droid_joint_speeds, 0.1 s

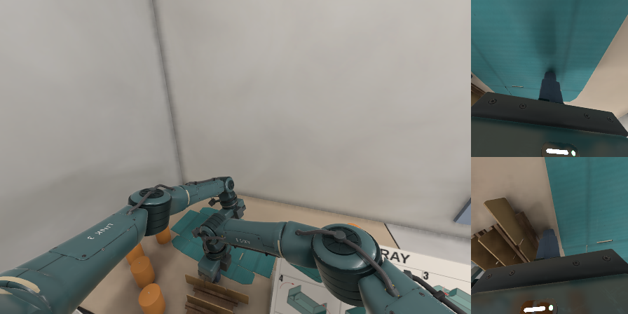R joints 76 -23 -116 49 -83 67 -6, 399 170 862, -4 1 -100, 98 -18 -4, 0. L joints 72 15 -96 33 110 -72 -100, 581 149 866, -13 -31 -94, 92 -39 0, 0. Torso joints 489. Base. Head 16 27. Camera 114 25 1447, 86 25 -45, 28 -96 0

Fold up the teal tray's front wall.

[-0.01, 0.02, 0.02, -0.09, 0.04, 0.02, 0.27, 1.00, 0.00, 0.08, -0.01, 0.16, -0.02, 0.04, 0.07, 1.00, 0.000, 0.000, 0.000, 0.00, 0.00, 0.00]
